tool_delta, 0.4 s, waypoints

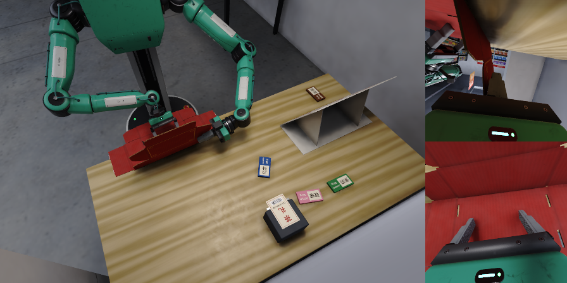R -239 979 677, 34 73 -59, -86 0 -50, 100. L -83 889 605, -89 21 -40, 41 0 -91, 0. Base. Camera 1777, -3 83 55, 100 3 0

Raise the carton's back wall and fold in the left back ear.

R496500504500499500501 L566544467483500496540 B500500500
